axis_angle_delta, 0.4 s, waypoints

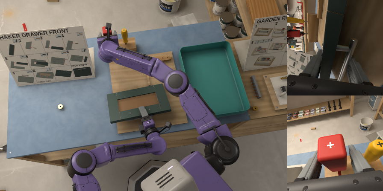R 817 -270 1034, 71 -40 -58, -50 -87 -1, 62. L 416 -168 916, 85 -29 -45, -40 20 -89, 55. Base. Camera 163 23 2066, 26 -21 -94, -63 -78 0

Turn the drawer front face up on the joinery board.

right position: -2.2 1.2 1.8; rotation: 0.03 0.97 -0.24 0.2
left position: 0.7 -0.4 1.7; rotation: 0.42 0.90 0.08 6.3; gripper: 1.5
base: 0.0 0.0 0.0
